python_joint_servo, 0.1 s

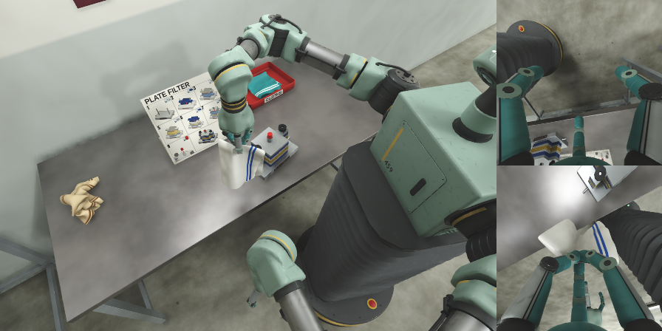R joints 106 40 -86 103 -120 127 55, 474 -199 345, 0 0 -100, -82 57 0, 0, tips 0 -5 147, 5 3 147, -11 6 147. L joints 90 36 -94 112 -124 105 82, 454 142 180, 0 0 -100, 78 63 0, 119, tips 0 68 147, 58 -34 147, -58 -34 147. Torso joints 462. Base. Camera 496 271 913, -5 -57 -82, -99 16 -5
right.servo_j([1.846, 0.698, -1.495, 1.792, -2.093, 2.213, 0.951])
right.gripper.move(0.000)
right.move_thumb(0.000, -0.005, 0.147)
right.move_index(0.005, 0.003, 0.147)
right.move_middle(-0.011, 0.006, 0.147)
left.servo_j([1.569, 0.621, -1.633, 1.947, -2.172, 1.832, 1.432])
left.gripper.move(0.119)
left.move_thumb(0.000, 0.068, 0.147)
left.move_index(0.058, -0.034, 0.147)
left.move_middle(-0.058, -0.034, 0.147)
torso.move(0.462)
base.move(0.000, 0.000, 0.000)

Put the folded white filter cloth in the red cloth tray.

right.servo_j([1.846, 0.698, -1.495, 1.791, -2.093, 2.212, 0.951])
right.gripper.move(0.050)
right.move_thumb(0.000, 0.029, 0.121)
right.move_index(-0.033, -0.019, 0.107)
right.move_middle(0.028, -0.016, 0.110)
left.servo_j([1.569, 0.621, -1.633, 1.945, -2.172, 1.832, 1.431])
left.gripper.move(0.120)
left.move_thumb(0.000, 0.067, 0.147)
left.move_index(0.059, -0.034, 0.147)
left.move_middle(-0.059, -0.034, 0.147)
base.move(-0.024, -0.039, 0.065)
